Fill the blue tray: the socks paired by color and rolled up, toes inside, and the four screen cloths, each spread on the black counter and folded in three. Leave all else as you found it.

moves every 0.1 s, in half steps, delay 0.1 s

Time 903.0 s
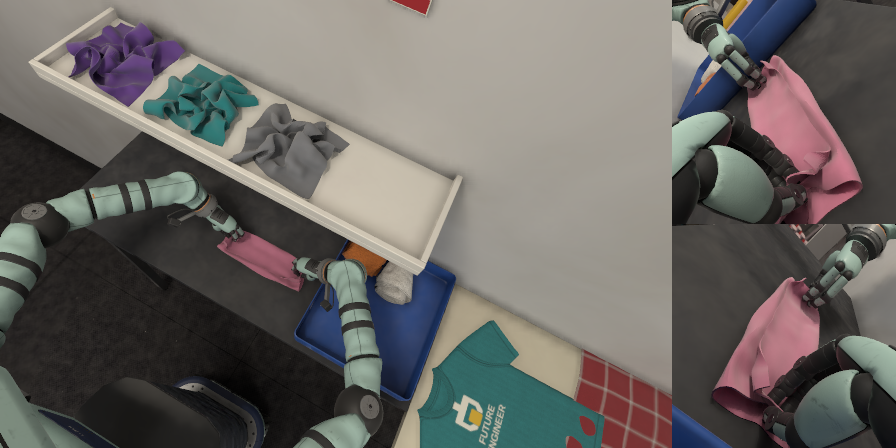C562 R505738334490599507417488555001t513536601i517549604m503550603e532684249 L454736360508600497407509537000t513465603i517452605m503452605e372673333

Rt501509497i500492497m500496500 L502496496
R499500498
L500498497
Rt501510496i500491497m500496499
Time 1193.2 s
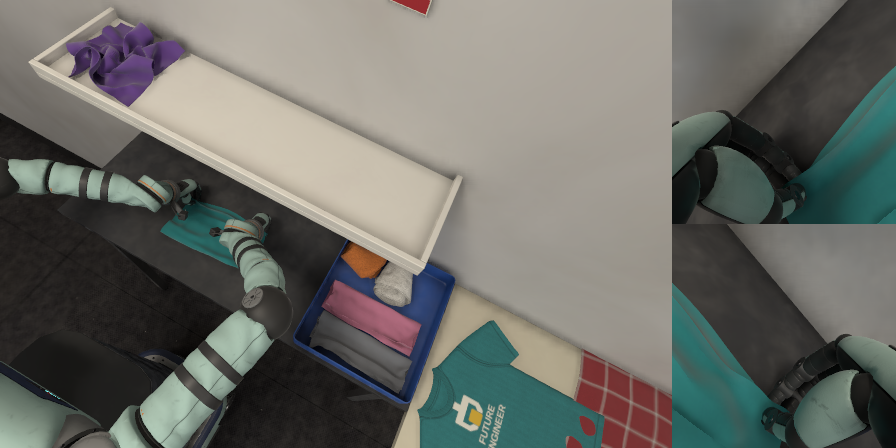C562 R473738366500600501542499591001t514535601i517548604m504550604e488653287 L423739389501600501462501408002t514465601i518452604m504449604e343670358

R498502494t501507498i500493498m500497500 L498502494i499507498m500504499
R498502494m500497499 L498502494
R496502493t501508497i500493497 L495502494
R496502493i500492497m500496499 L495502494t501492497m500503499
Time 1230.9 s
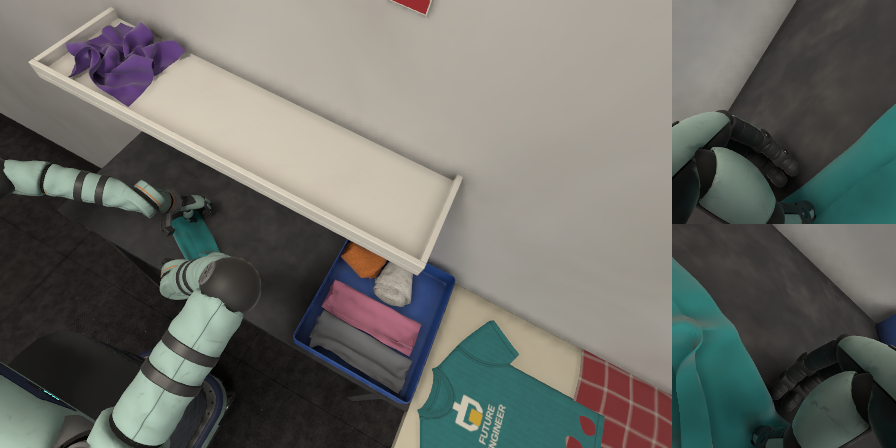C562 R453738332498600498574503567022t513522604i518556605m503557605e475635293 L429738376499600499424498436022t512477604i518444605m503442605e341670358

R496500495t501507499i500496500m500498500e513516497 L496500495t501495499i500504499m500503499
R496500495t500502500i500497500m500496500e509516498 L496500495t500499501i500504500m500504500
Rt500502501e510514497 L496500495m500504500
R497500497t500501501i500497500m500496500e510514497 L496500495t500499502i500503501m500504501
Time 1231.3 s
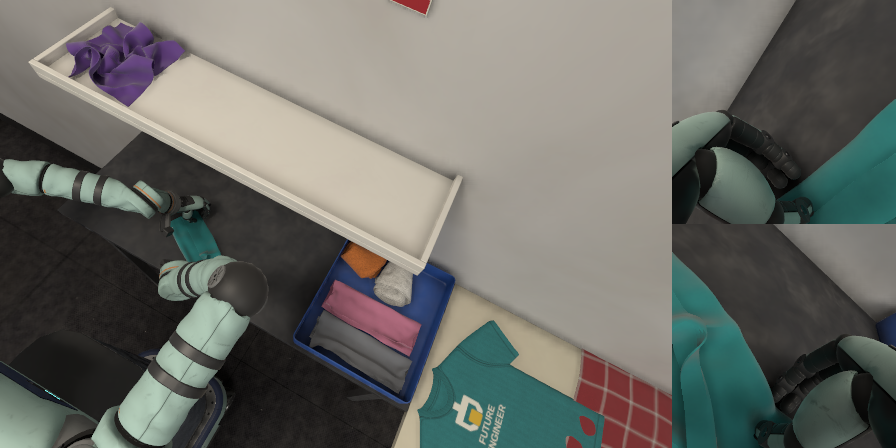C562 R452738331498600498574503567016t513526604i518553605m503555605e478637292 L429738376499600499424498436016t512475603i518447605m503444605e340670358

R496500495t500502500m500496500e516518494 L496500495500500503500t500499501m500504500
R496500495t500504499m500499500e516518494 L495500497t501498501i500503500m500505500
R498500494t501511497i499492498m500496499e512516495 Lt501500500m500501500
Rt502517494i499488496m500495498e507514496 L495500497t501493498i500507498m500503499
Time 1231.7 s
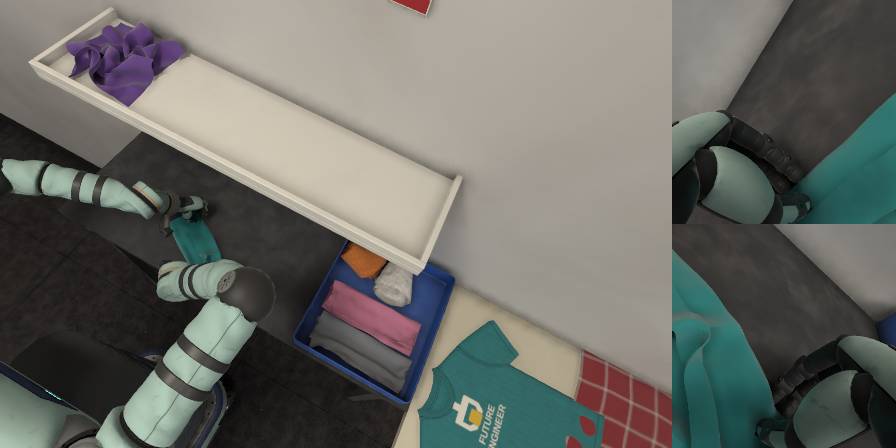C562 R451738331498600498574503567011t513528604i518552605m503552605e480640291 L428738375498600498424497436009t512471604i518450605m503449605e340670358

R497500497t502516494 Lt502486495i499511496m500505498
R496500495i500491496m500495498 L496500495t502483493i499512495m500507497
Rt501511496 Lt501487495
hold
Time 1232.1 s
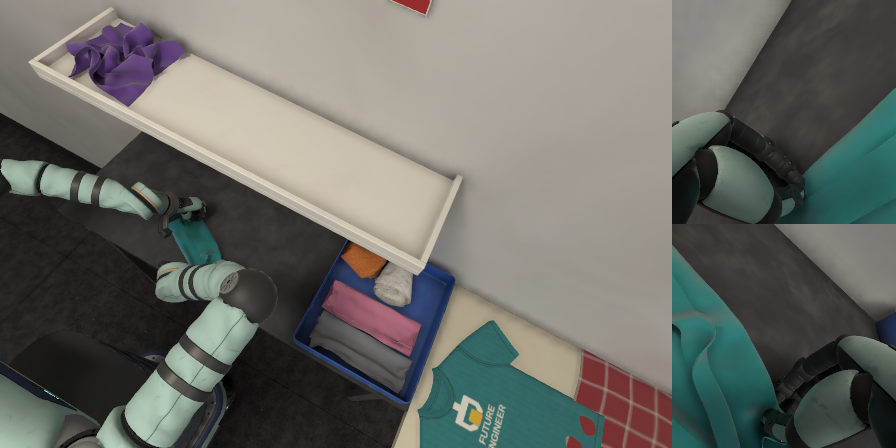C562 R451738331498600498574503567001t513535602i518547604m503549604e481641291 L427738375498600498424497436000t512463601i517457603m503453604e340670358

R500498497i499491497
Rt501511496m501496499 Lt502491496i500508497m500503499
hold
Rt501512495i499490496m501495498 Lt502491496
Rm500495498
Lt503491497
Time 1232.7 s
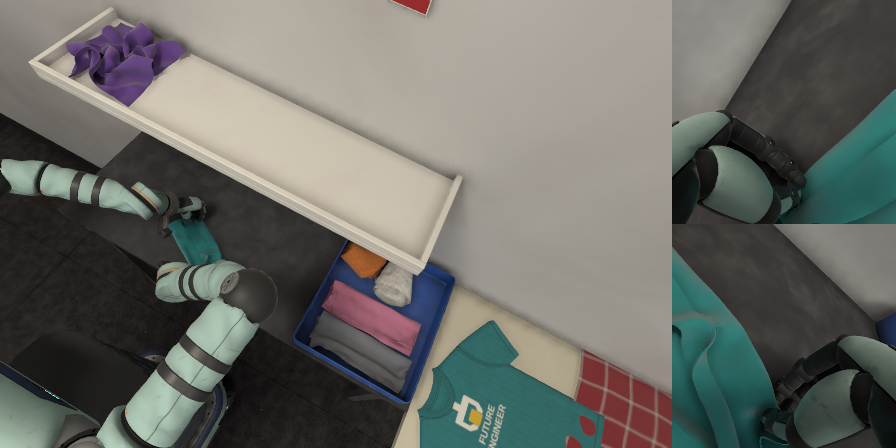C562 R451738331498600498574503567000t513535602i517548604m503548604e481641291 L427738375498600498424497436000t512462601i518457604m503456603e340670358

Li498508497
Lm500502500
R500498497 Lt503490496i499509496
R502488499 L499490498
R500476500502500499500 L499480498502500499500t503489495i499510495m501503499
R501468502 L499476496i498510496
R501466502503500497500 L497476497500500497500
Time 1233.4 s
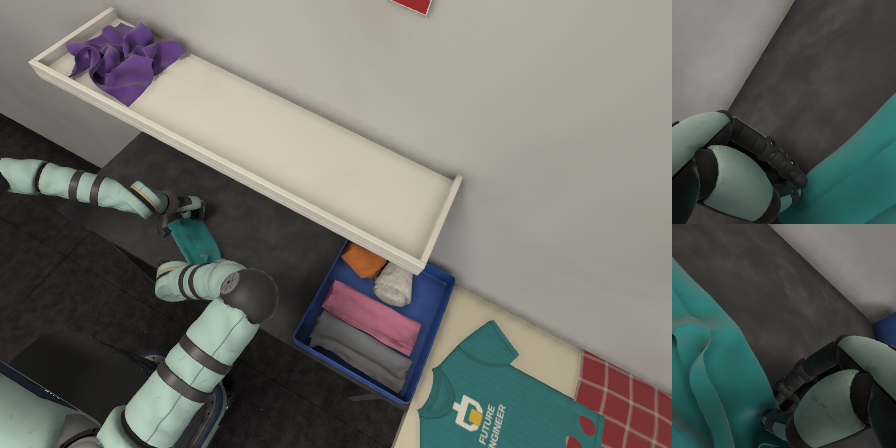C562 R451736331498600498574502567000t513535602i517547604m503547604e481639290 L427736375498600499424498436000t512461602i519457604m503456603e339669358

R503468500 L497476497502500496500
R501470502502500496500i500490496 L497478497t501503503i500502501m499502502
R500482500 L499486496i500501501
L500494497t501501502
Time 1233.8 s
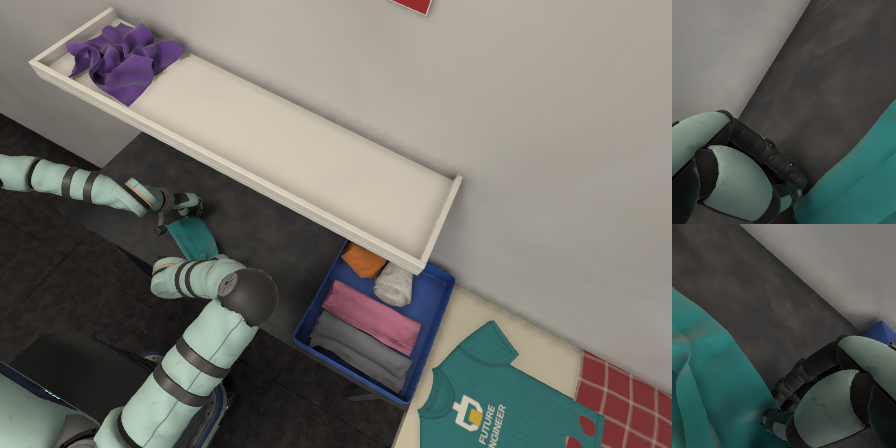C562 R452729332500600500574500567000t513535602i517547604m503547604e481634289 L427732374500600500424500435000t512462602i518457605m504456604e337667359

Ri499490496 Lt502496499i500506498m500502499
Lt502490497i499509497m501504498
Rt502512495 Lt502486494i499511495m501505497
R499496498m500497499 Lt503485494i499511495
Lt503486495i499510496
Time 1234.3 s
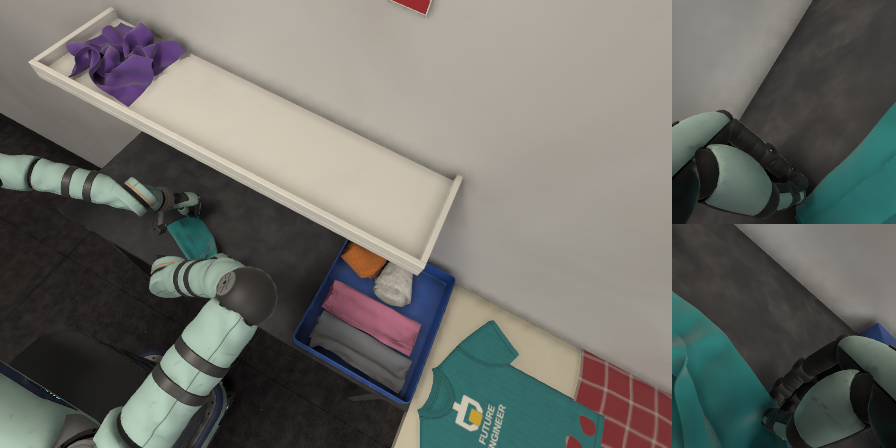C562 R452729332501600500574499567000t513535602i518547604m503546604e481634289 L427732374500600500424500436000t511463604i518458605m504459605e337666359

Lt503483493i498512495m500506497
R502494499i499489496 L499496498t503485493i496511495m500505497
R503484500500498500500 L502494499t503493496i499504498m500501498
R504476502500496500500m501497499 L502492499t503501499i501499499m500499499
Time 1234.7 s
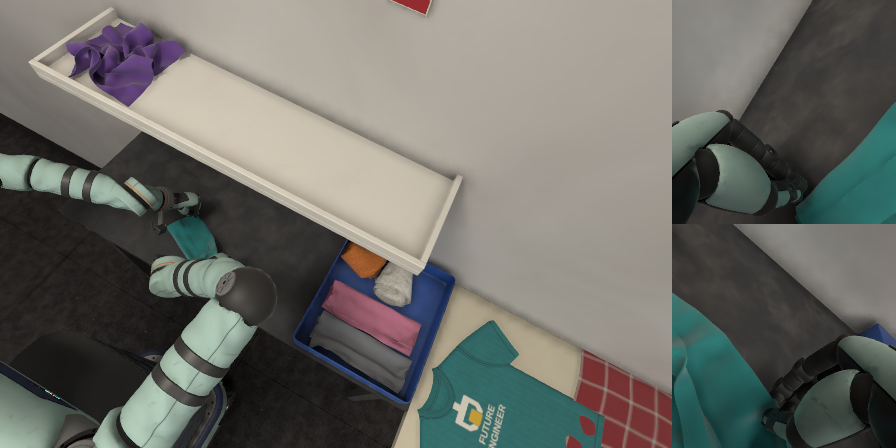C562 R452728332501600500574499568000t513536602i518547605m503546604e482633288 L427731374500600500424500436000t510460603i518461604m503458605e337666359

R507474502500494500500t502513495 L502490499t502512501i499488501m500492500
R507472502500494500500m500496499 L502490499t502507502i500495501m500497501
R507472502500494500500 L502492499t502511502i500491501m501493501
R505472503500494500500i499489495 L502492499t501505501i500496500
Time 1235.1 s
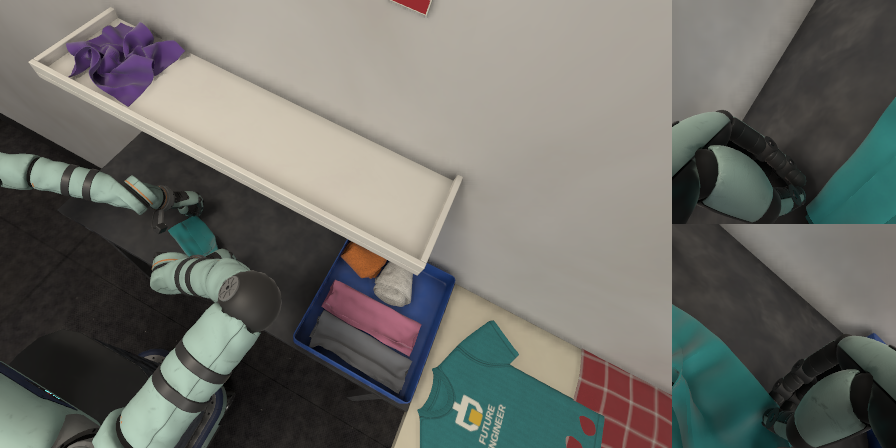C562 R453723333501600500571499570000t513536602i518547605m504546604e483630286 L427730375500600500424500436001t512467604i518454605m503453605e337666359

R507472505500496500500t502514494i499488495m501496498 L502492499t500509501i499491500m500491500
R505472503500496500500m501496498 L502492499t500502500i500498500m500498500
R505472503500494500500 L502492499t500506500i500494500m500494500
R504476502 L502492499t500510500i500491500m500491500
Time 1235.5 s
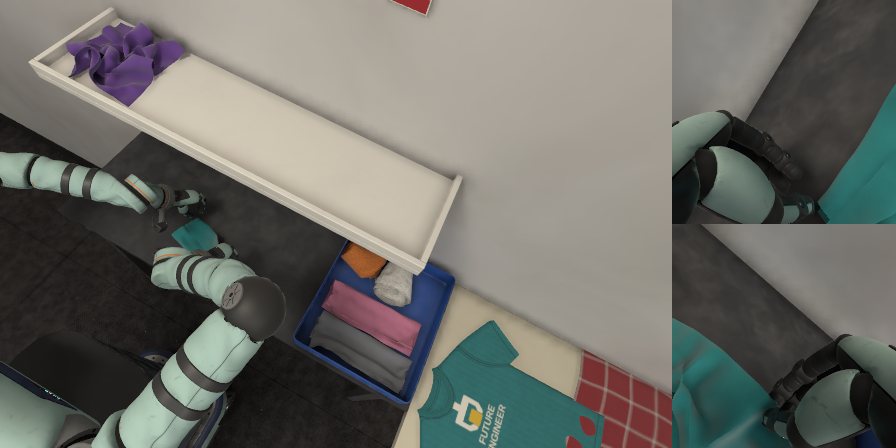C562 R455717334501600500569500573000t512536603i517547605m504546604e485627282 L428729375500600500424500436015t513474605i518447606m503446606e338665359

R503486500500498500500 Lt500514500i500486500m500486500
hold
hold
hold
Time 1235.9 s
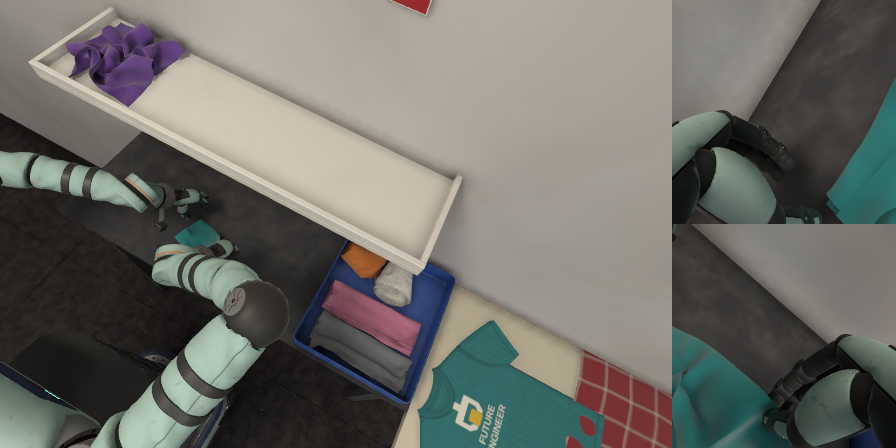C562 R456715334501600500567500574000t512536603i517547605m504546604e486625281 L428728375500600500424500436040t513486605i518434606m503434606e338665359

hold
R500488497501498502500 L505496493498502504500t500500499i500501500m500501500
R500478497501496502500 L511494485494504508500t500502500i500499500m500499500
R500476497500496500500 L516492481492504512500t500503500i500497500m500497500
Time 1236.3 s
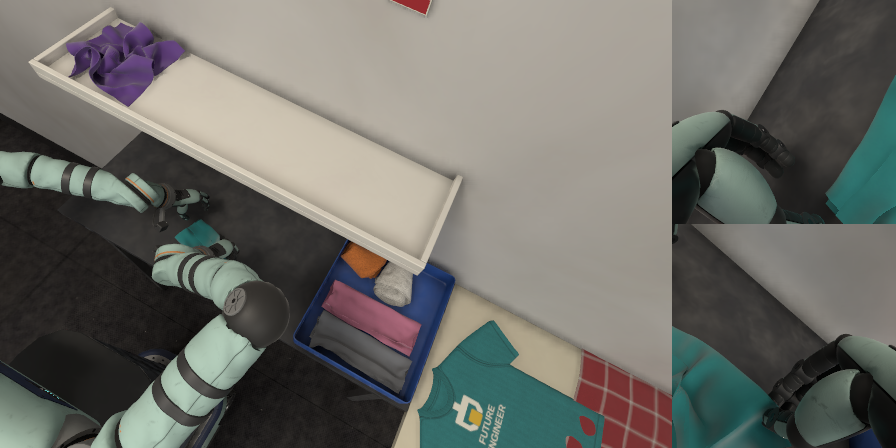C562 R456713335500600500566500575000t512536603i517547605m504546604e487624279 L429728374498600498423497436042t513488604i518433606m503433606e340664359

R502476499500496500500 L516492481492504512500i500498500m500498500
R502476499500494500500 L514492483492504509500t500503500i500497500m500497500
R502476499 L514494483492504509500
R500476497500496500500 L513494484492504512500t500503500i500497500m500497500
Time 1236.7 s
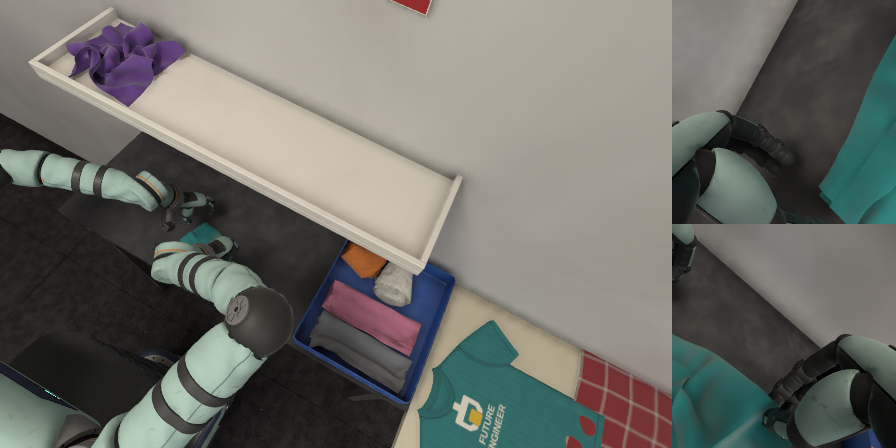C562 R456709335500600500563500578000t512536603i517547605m504546604e488621276 L432728370490599492422487439048t512491605i518431606m503430606e347662358

R499478498500496500500 L513492484492504509500
R499486498 L508494488495504507500
hold
R499496498 L497496500500500500500
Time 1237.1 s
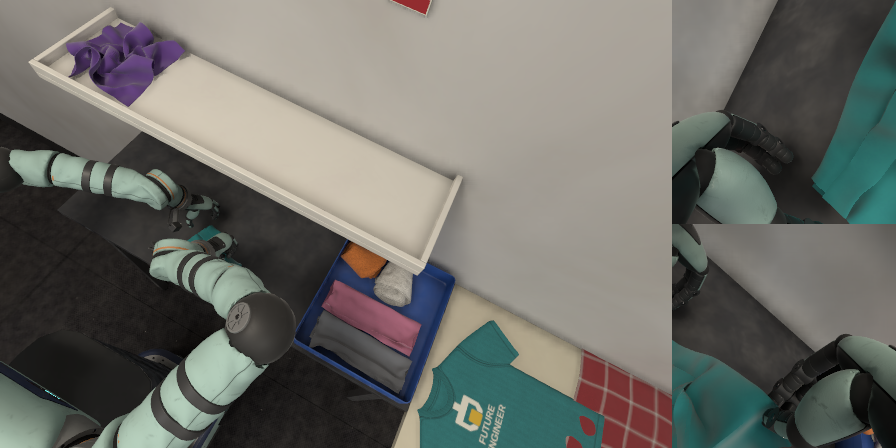C562 R456705334500600500562500579000t512536603i517547605m504546604e489620275 L435727368483598488421479443052t512493605i518428606m503428606e351661357

hold
hold
hold
L514504491500504500500t500499500m500501500
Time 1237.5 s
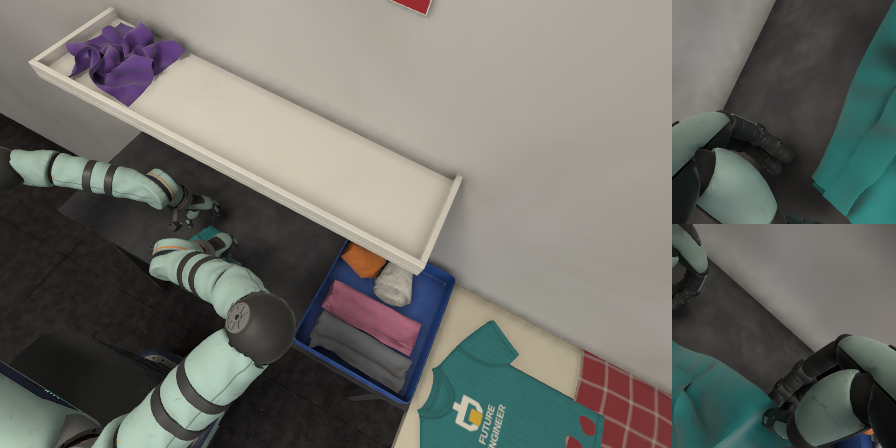C562 R456705335500600500562500579000t512536603i517547605m504546604e489620275 L434727368483598488421479442052t512493605i518428606m503428606e351661357

L528510487498506501500t500494500i500503500m500502500
L534512484498506501500t500498500i500501500
L534512484500508503500t500495500i500504500m500505500
L532512486500508503500t500496500i500505500m500505500
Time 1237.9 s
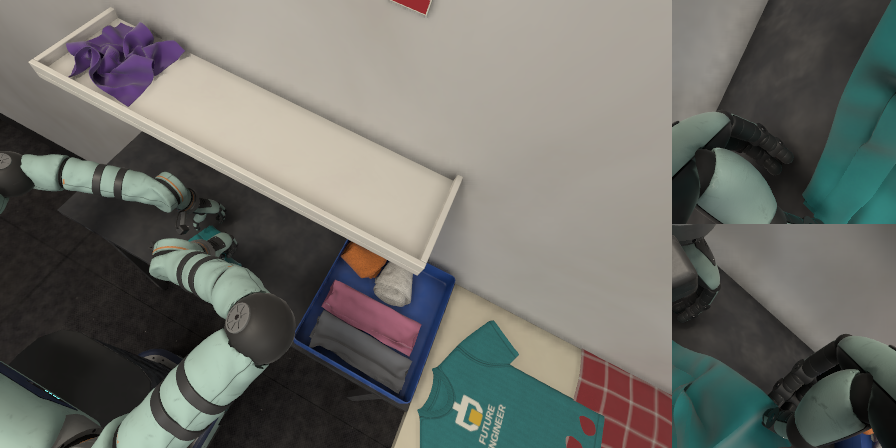C562 R456705335500600500562500579000t512536603i517547605m504546604e489620275 L440729366482597487419478445048t513490605i518430606m503429606e356663355

L530510486500508500500m500505500
L519512489502506496500t500496500i500505500m500504500e519510492
L509514495505502493500i500502499m500502499
L505514496504502492500t500499500i500502500m500502500
